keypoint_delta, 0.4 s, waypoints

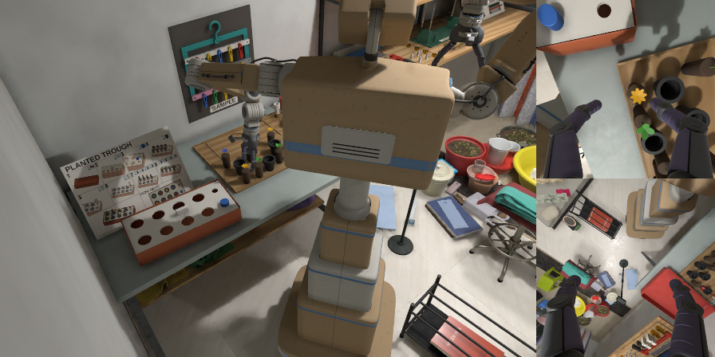R 571 600 1169, 0 100 0, -95 0 31, 126, tips 0 -74 146, 0 74 147. L -136 999 1234, -16 98 -7, -38 0 92, 70, tips 0 44 146, 0 -43 146. Base. Camera 1127, -4 66 75, 100 5 0

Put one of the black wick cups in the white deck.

R500500500500500500500500500 L550492609562503529477504507t500500500i500500500 B500500500
